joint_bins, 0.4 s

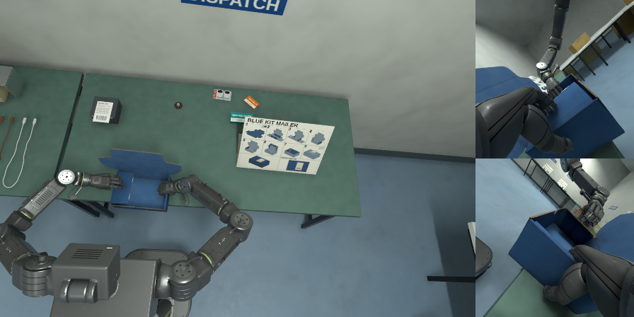R joints 53 44 -81 96 95 -45 -53, 440 -78 814, 0 9 -100, 1 100 9, 21, tips 13 23 104, 18 56 105, 4 57 105, -11 57 102, -23 59 92. L joints 28 53 -44 99 116 -57 -76, 436 146 883, 2 -43 -90, -5 90 -43, 55, tips 13 -6 105, 17 -75 105, 3 -72 104, -10 -74 102, -23 -75 91. Torso joints 747. Base. Camera 96 -260 2227, 36 -10 -93, 3 -99 12

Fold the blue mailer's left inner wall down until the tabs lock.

128 128 128 128 128 128 128 58 128 128 128 128 128 128 128 128 128 128 128 128 128 128 128 153 125 102 135 86 122 164 176 128 128 128 128 130 128 128 128 128 128 128 128 128 128 128 128 128 128 128
